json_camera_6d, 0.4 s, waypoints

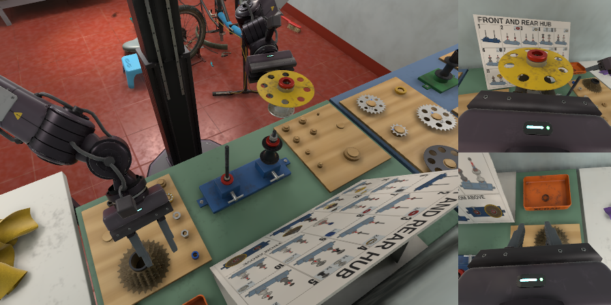R -134 193 522, 33 89 30, -85 42 -32, 41. L 122 -123 612, 24 88 -41, -97 19 -15, 24. Base. Camera 653, 0 -61 -80
{"right": {"position": [-0.134, 0.193, 0.522], "rotation": [0.418, 0.150, -0.896, -0.846, 0.423, -0.324], "gripper": 0.041}, "left": {"position": [0.122, -0.123, 0.612], "rotation": [0.057, -0.430, -0.901, -0.969, 0.194, -0.154], "gripper": 0.024}, "base": [0.000, 0.000, 0.000]}

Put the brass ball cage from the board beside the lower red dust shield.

{"right": {"position": [-0.172, 0.084, 0.631], "rotation": [0.505, 0.026, -0.863, -0.736, 0.536, -0.414], "gripper": 0.041}, "left": {"position": [0.122, -0.123, 0.611], "rotation": [0.057, -0.431, -0.901, -0.969, 0.194, -0.154], "gripper": 0.000}, "base": [0.000, 0.000, 0.000]}
